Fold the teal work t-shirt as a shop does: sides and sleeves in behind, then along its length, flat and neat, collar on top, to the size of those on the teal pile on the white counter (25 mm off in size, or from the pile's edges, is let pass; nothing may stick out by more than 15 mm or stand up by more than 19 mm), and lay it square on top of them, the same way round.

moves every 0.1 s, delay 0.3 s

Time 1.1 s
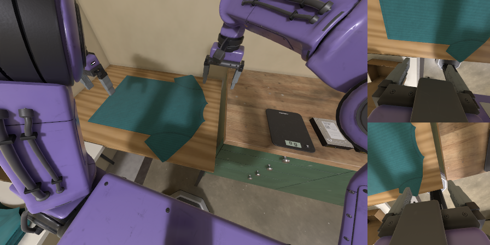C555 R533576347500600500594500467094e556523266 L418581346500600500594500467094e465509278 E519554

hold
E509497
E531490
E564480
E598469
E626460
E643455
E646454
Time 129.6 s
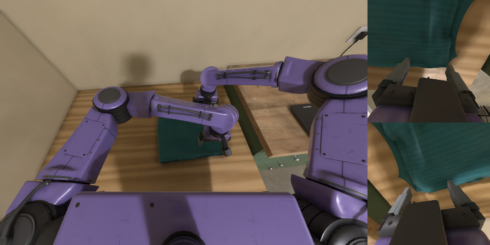C558 R527636351500600500400500500094e583546299 L531636303500600500600500500094e448573309 E500558

B500500528
R498500500 B500500547
L497500501 B500500558
B500500561
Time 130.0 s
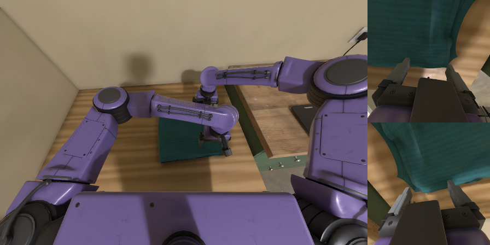C558 R526636351500600500400500500094e583546299 L531637303500600500600500500094e448573309 E500558

B500500554
B500500539
B500500519
R502500500 L502500499
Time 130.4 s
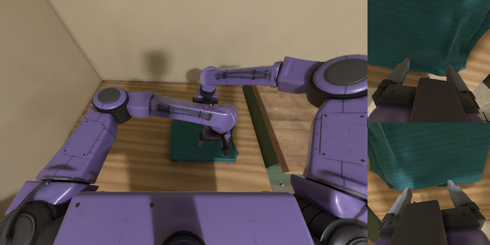C558 R526636351500600499400500500094e584546298 L531637303501600500600499500094e450573310 E500558

R503500500 L502500499
hold
hold
hold
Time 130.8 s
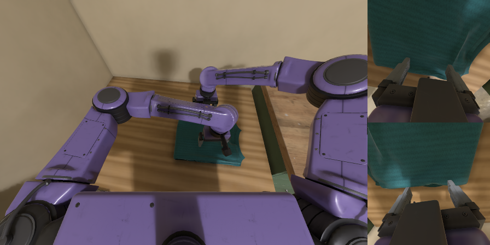C558 R526636351500600499400500500094e582546300 L531637303501600500600499500094e448573309 E500558

hold
hold
R500501500e499498501 L500501500e500499500
Re499496502 Le500497500
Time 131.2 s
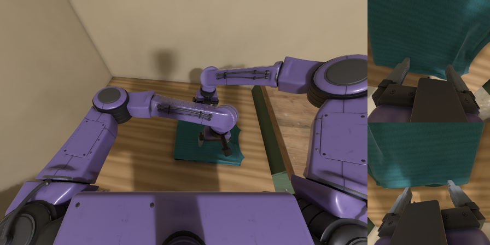C558 R527636351500600500400500500094e583546300 L531637303500600500600500500094e448573309 E500558

Re498494503 Le501495500
Re498492504 Le501494500
Re498491505 Le501493499
Re497489505 Le501492499
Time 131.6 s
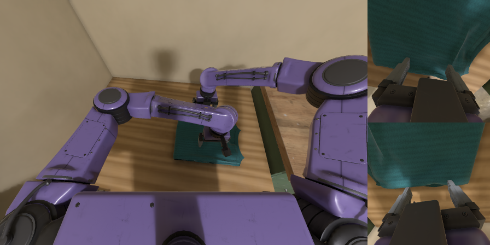C558 R526638351500600499400500500094e582547300 L531638303500600500600500500094e448574309 E500558

Re497488505 Le501491499
Re496488505 Le501490498
Re496488505 Le502489498
Re496488505 Le502490498
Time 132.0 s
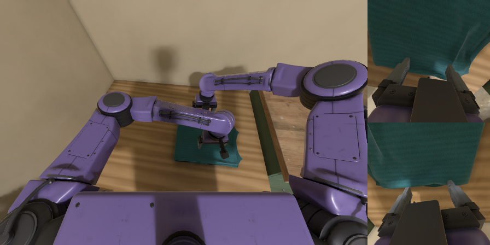C558 R526644351500600499400500500094e581551301 L531645303500600500600500500094e448578308 E500558

Re496488505 Le502490498
Re496489505 Le502490497
Re496490504 Le502490497
Re496491503 Le502491498
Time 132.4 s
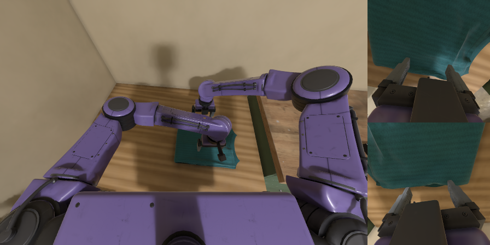C558 R527653351500600499400500500094e580555303 L531654303500600500600500500094e449583308 E500558

R500499500e497493502 L500499499e501493498
Re498494502 Le501495498
hold
hold
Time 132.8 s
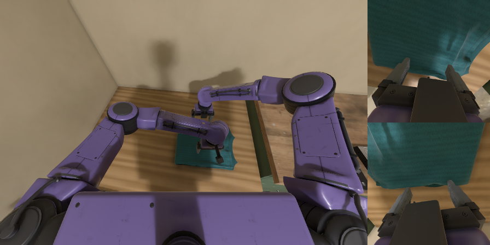C558 R527661351500600499400500500094e578559305 L531662303500600500600500500094e450588307 E500558

hold
hold
R501501499500501500500 L498501496500501500500
R501503498500502500500 L495502492500502500500
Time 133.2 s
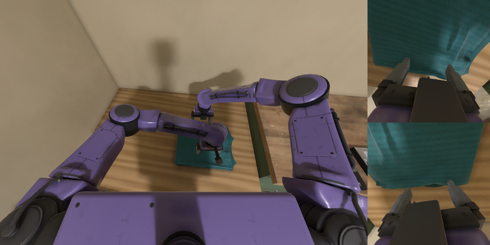C558 R526664351500600499400500500094e578561305 L531664303500600500600500500094e450589306 E500558

R502506498500503500500 L493505488500503500500
R501507498500503500500 L492507486500503500500
R501510498500504500500 L492510486500504500500
R501511498500504500500 L492511487500504500500
R501514498500504500500 L492513488500504500500
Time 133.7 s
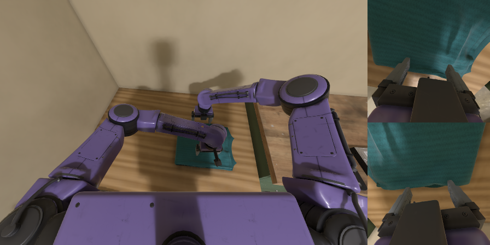C558 R527665351500600499400500502094e578561305 L530665301500600500600500498094e449589307 E500558

R501515498501504500500 L493515489500504500500e496510498
R500515498501504500500 L495516491500504500500e498512497
R500515499501504500500 L496516494500504500500e499512497
R499514499500504500500 L497515496500504501500e500510497
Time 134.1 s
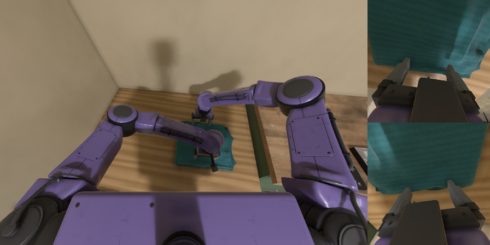C558 R527669350500600499400500507094e577563306 L527669296501600500600499493094e447591306 E500558

R499512499 L498514498500503500500
R500508500 L499509499
hold
hold
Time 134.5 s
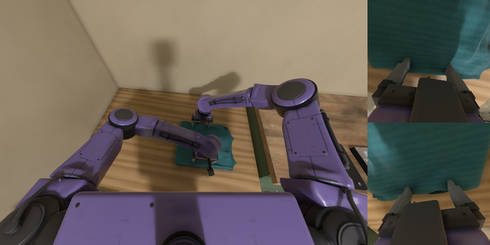C558 R527673350500600500401500511094e576565307 L526674294500600500599500489094e446594306 E500558

hold
hold
hold
L500500500
L500501500
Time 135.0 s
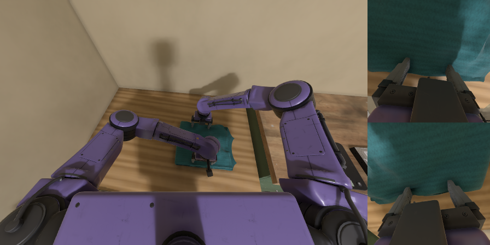C558 R527675350500600500401500512094e575567307 L526676294500600500599500488094e446596305 E500558

R500501500
R500502500 L500502500
L500502500
R500502500 L500502500
hold
R500502500 L500502499
hold
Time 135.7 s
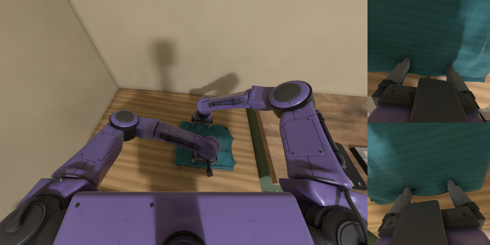C558 R527676350500600500401500512094e575567307 L526677294500600500599500488094e446596305 E500558

R500502500
L500501500
R500501500 L500502500
R500501500
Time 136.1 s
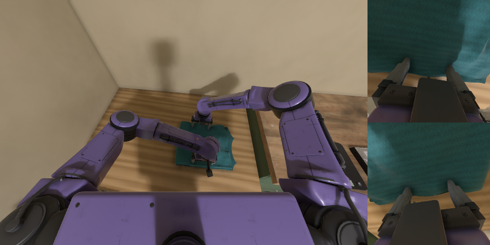C558 R527676350500600500401500512094e575567307 L526677294500600500599500488094e446596305 E500558

hold
R500501500
hold
hold
R501501500500502500500 L498501500500502500500
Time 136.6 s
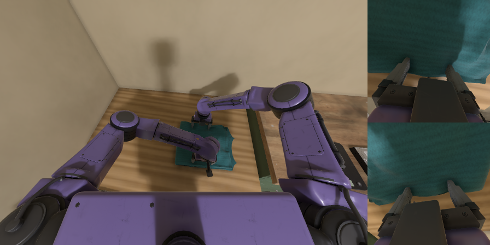C558 R527677350500600500401500512094e575567307 L526678294500600500599500488094e447596305 E500558

R504501500500505500500 L495501500500505500500
R508501500500508500500 L492501501500508500500
R511501499500511500500 L489501502500511500500
R513501499500513500500 L487501503500513501500
R515501498500515500500 L486501503500515501500
R516501497500516499500 L485501504500516500500
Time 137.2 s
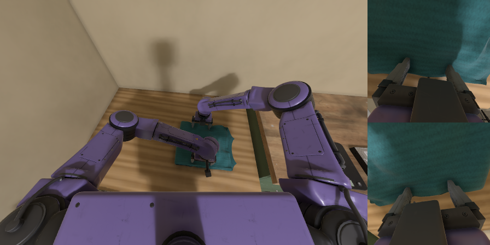C558 R528677350500600500401500517094e575567307 L525678294501600500599500483094e445596305 E500558

R516501496500516499500 L485501504500516500500
R516501495499516500500 L485501505500516500500
R516501495499516500500 L485501506500516500500
R515501494500516500500 L486501507500516500500
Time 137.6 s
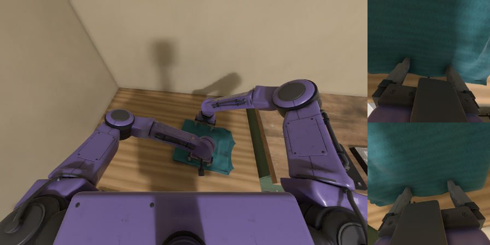C558 R533677349500600500406500533094e577565306 L520678295500600500594500467094e442595306 E500558

R514501494500515500500 L487501507500515501500
R512501494500513500500 L488501507500514501500
R510501495500511500500 L490501506500512501500
R508501496500508500500 L492501505500509500500
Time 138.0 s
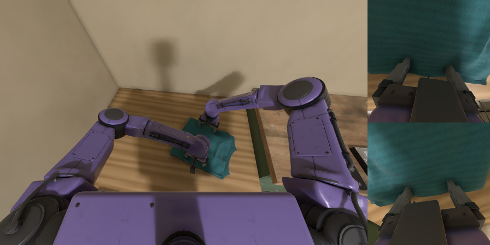C558 R539677347500600500415500552094e580562305 L515678297501600500585499448094e436594307 E500558

R505501497
hold
hold
R500501500
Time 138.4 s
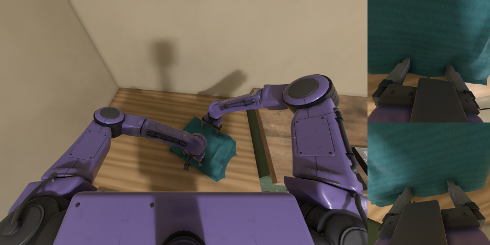C558 R542677346500600501422499563094e582560304 L512678298500600500578500437094e434593307 E500558

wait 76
R501501500499501500500 L499502501500501500500
R503501498499504500500 L497501502500504500500
R506501496500507500500 L494501504500507500500
R508501494500510499500 L492501506500510500500
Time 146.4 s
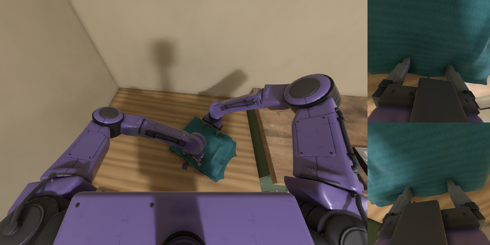C558 R543677345500600500422499563094e582560304 L512678299500600500577500437094e433593307 E500558

R510501492500512499500 L490502507500512500500
R510501491500514500500 L489501509500514500500
R511501489500515500500 L489501510500515501500
R511501488500517500500 L489501512500516501500
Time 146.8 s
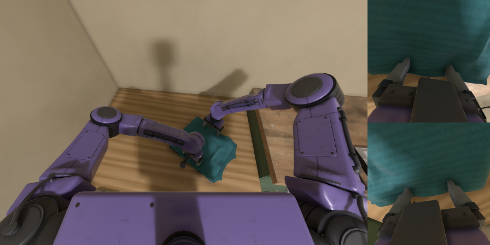C558 R544677344500600500428500569094e582559304 L510678300500600500572500431094e432592307 E500558

R512502486499518500500 L489502513500517500500
R512501485499518500500 L489501514500518500500
R511501483500519500500 L489501515500519500500
R511501483500519500500 L489501516501520500500
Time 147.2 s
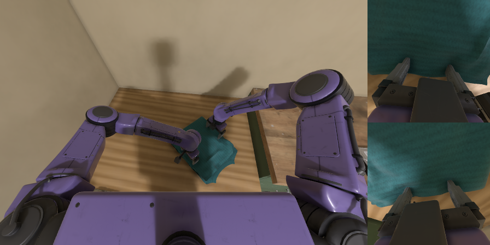C558 R548677340500600500442500581094e583556303 L506678303500600500559500419094e429591307 E500558

R510502482500519500500 L490501516501520500500
R509501481499519500500 L492501516500519500500
R508501480499519500500 L493501516500519500500
R507501480499519500500 L494501516500519500500
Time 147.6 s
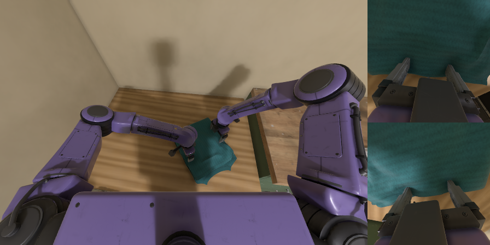C558 R552677335500600500461500592094e582552302 L503678308500600500539500408094e426590307 E500558

R506502481500518500500 L495501516500518500500
R505501481500517500500 L496501516500517500500
R503501482500517500500 L497501515501516500500
R502501483499515500500 L497501514501516500500
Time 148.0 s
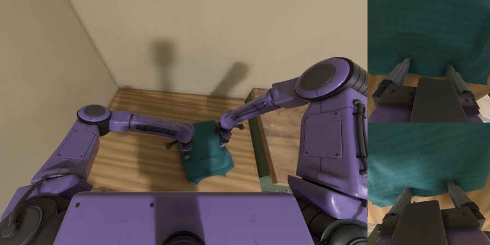C558 R555677328500600500482500598094e580547301 L501678313500600500518500402094e424590306 E500558

R501502484499514500500 L498501513500514500500
R501501486500512500500 L499501512500513500500
R501501488500510500500 L500501510500510500500
R500501492500507500500 L500501506501507500500
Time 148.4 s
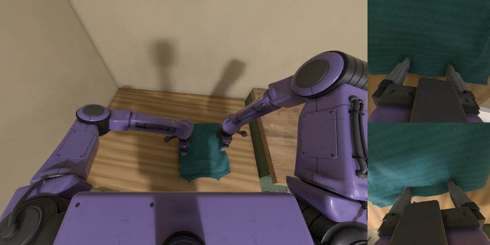C558 R556677322500600500501500600094e575544301 L500678317500600500499500400094e424589306 E500558

hold
hold
hold
hold
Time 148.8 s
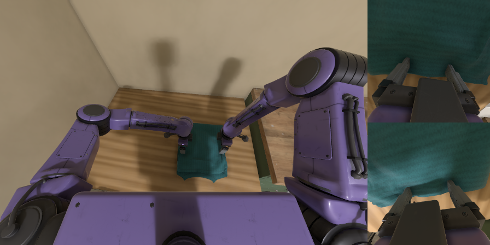C558 R556677319500600500513500599094e570542301 L500678320500600500488500401094e424589307 E500558

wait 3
B499500500
B490500500
R500501499 B475500500
B460500500
B449500500
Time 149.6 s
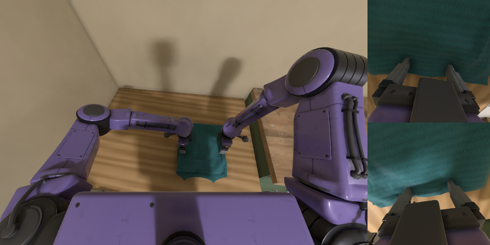C558 R556678319500600500513500599094e569541300 L500678320500600500487500401094e424589305 E500558

B443500499
B443500499
L500502501 B450500499
B462500500
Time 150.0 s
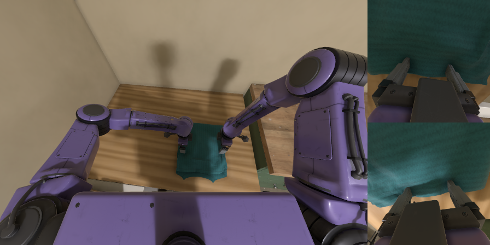C558 R556678318500600500513500599094e570541300 L500678320500600500487500401094e424589306 E500558

B478500500
hold
hold
hold
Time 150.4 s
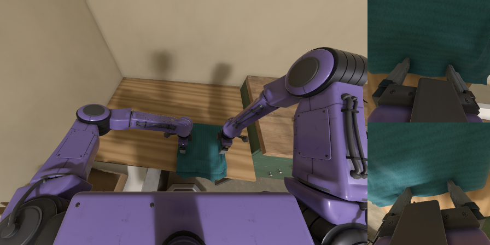C558 R556677319500600501513499599094e569542302 L500678321500600501487501401094e424589307 E500558

hold
hold
hold
hold
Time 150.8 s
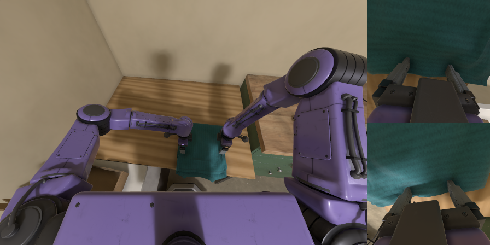C558 R556678318500600500513500599094e569541300 L500678319500600500487500401094e424589306 E500558

R500500501 L500501501
R500500500
hold
hold
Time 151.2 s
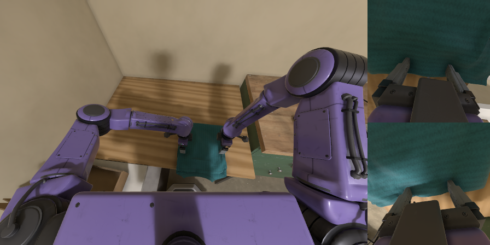C558 R556678318500600500513500599094e569542301 L500678320500600500487500401094e424589306 E500558

R499501498 L499501499
R499501494500501500500 L499500496500501500500
R498501490500502500500 L498500494500502500500
R497500487500503500500 L497501492500503500500
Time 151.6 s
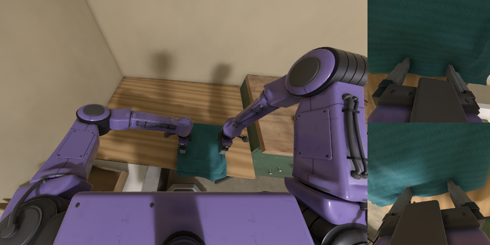C558 R556677318500600500513500599094e569541301 L500678320500600500487500401094e424589307 E500558

R497500486500503500500 L497501491500503500500
R497500486 L497501491
R498501488500502500500 L498501492500502500500
R498501489500502500500 L498501493500502500500
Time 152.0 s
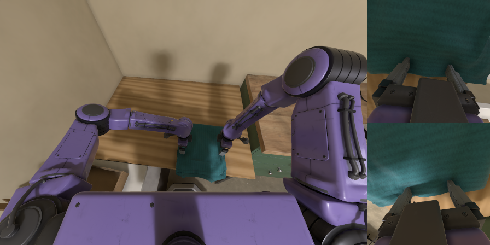C558 R555677316500600500515500599094e566540301 L499678318500600500485500401094e423589306 E500558

hold
hold
hold
hold
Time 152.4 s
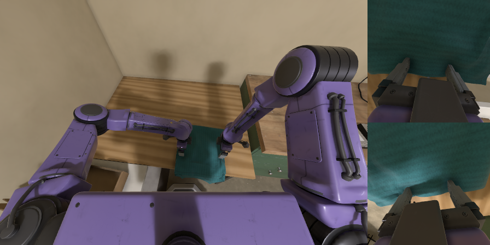C558 R554677311500600501517499598094e559539300 L498678315501600501483501402094e422588306 E500558

hold
hold
hold
hold
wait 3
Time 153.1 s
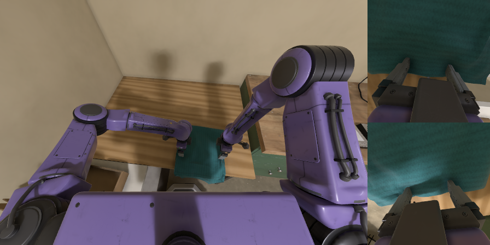C558 R554677311500600500518500598094e559539300 L498678315501600501482501402094e422588306 E500558

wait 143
R500494499 L500494500
R500486499 L500486500e496495500
R500478500 L500478500
R500473500 L500473500
R500470500 L500470500
R500469500 L500468500
R500468500 L500467500e495481501
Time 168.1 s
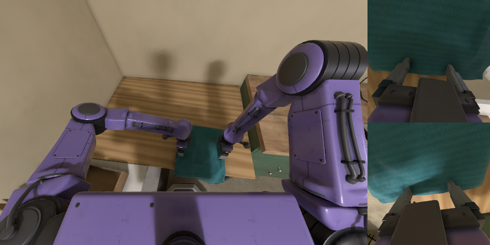C558 R554674310500600500518500598094e561536298 L498674315501600500482501402094e421587306 E500558

R500468500 L500468500e494484500
R500470500 L500470499
R499472500 L500472500
R500476500 L500476500
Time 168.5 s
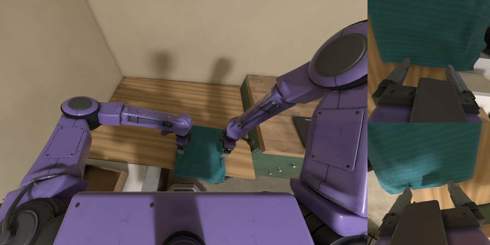C558 R554663311500600501518499598094e569527292 L498664315501600501482501402094e419580307 E500558

R500481500 L500480500
R500488500 L500488500
L500494500
hold
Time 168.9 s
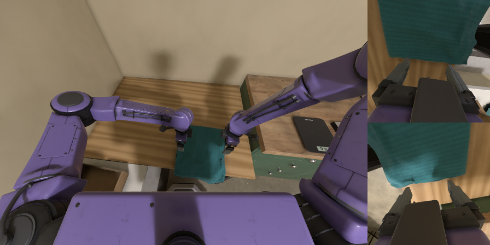C558 R554653311500600501518499598094e576521285 L498654315501600501482501402094e418574307 E500558

hold
B499500501
B492500507
B478500518
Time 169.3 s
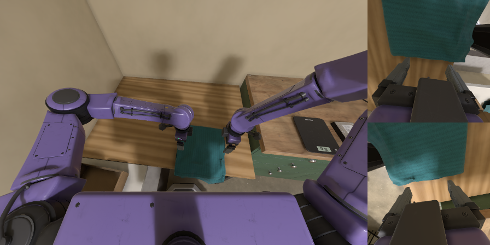C558 R554650311500600500518500598094e578520282 L498651315500600501482501402094e418572307 E500558

B461499531
R498497495 B449498541
L498497493 B443498545
B443498544
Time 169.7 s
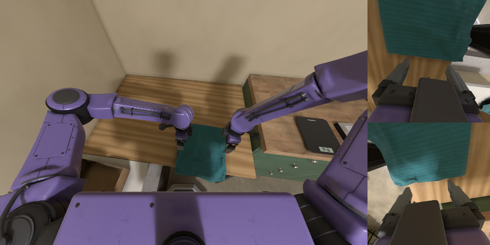C559 R554651309500600500518500598094e577519280 L498651314500600500482500402094e417572304 E500558

L500500501 B448498541
B458499534
B473499521
L501501503 B488500507
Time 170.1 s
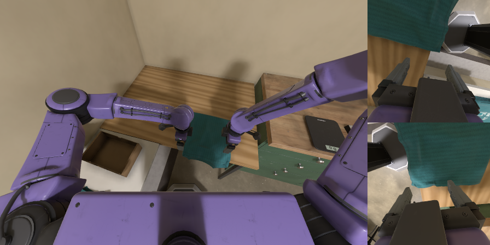C558 R554650311500600501518499598094e578520284 L498651316501600501482501402094e418572308 E500558

R501502503 B489500492
L502502504 B477500477
R502500499 B461501463
R502497491 B449502453
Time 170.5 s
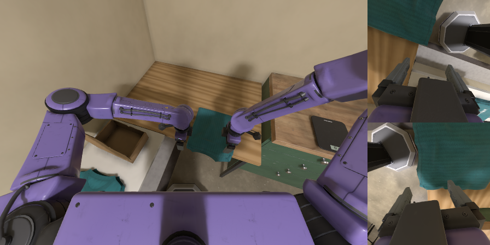C558 R554650311500600501518499598094e578520284 L498650316501600501482501402094e418572308 E500558

L502496489 B442503448
B442502449
L499499499 B447502454
B458501463
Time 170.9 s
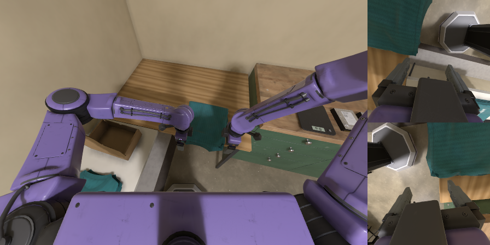C559 R554651309500600500518500598094e576519284 L498651313500600500482500402094e416572305 E500558

B473501476
B490500490
R499500503 L499501502
hold
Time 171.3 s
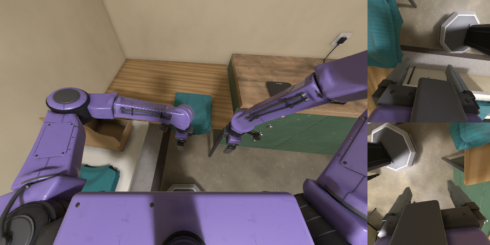C558 R554650311500600501518499598094e577520283 L498651315500600501482501402094e418572308 E500558

hold
hold
hold
hold
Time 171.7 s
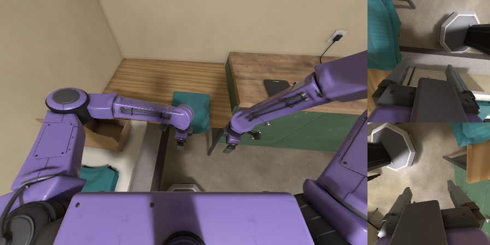C558 R554650310500600500518500598094e578519282 L498651315500600500482500402094e418572306 E500558

hold
hold
R500500500
R500500499
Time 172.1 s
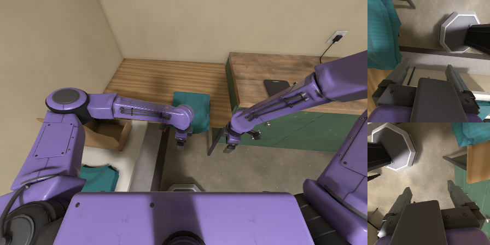C558 R554650311500600501518500598094e577520283 L498651315500600501482501402094e418572307 E500558

hold
hold
Re492498500
Re481495500
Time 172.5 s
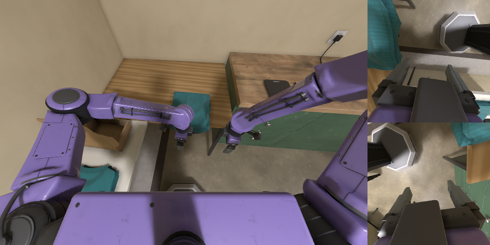C558 R554650311500600500518500598094e578520282 L498651315500600501482501402094e418572307 E500558

Re472493499
Re470493499
Re471495499
Re473496499
